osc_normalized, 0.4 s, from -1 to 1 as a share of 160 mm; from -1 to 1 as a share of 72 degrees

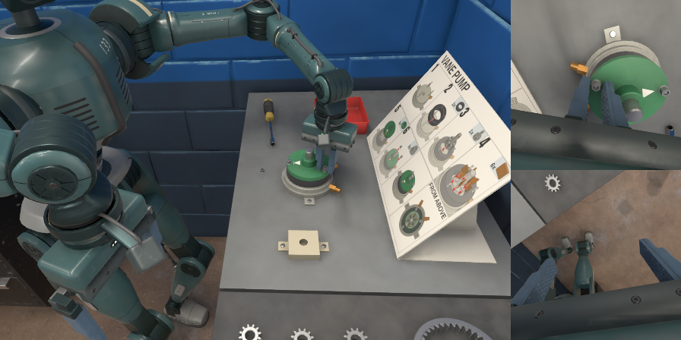R 385 -287 245, 0 0 -100, 0 -100 0, 110. L 529 210 78, 0 -1 -100, -99 16 0, 17. Base. Camera 639 -440 636, -31 69 -66, 93 37 -6

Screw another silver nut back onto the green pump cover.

[0.000, 0.000, 0.000, 0.000, 0.000, 0.000, -1.00, 0.001, -0.002, 0.000, -0.001, 0.002, 0.098, 1.00, 0.000, 0.000, 0.000]
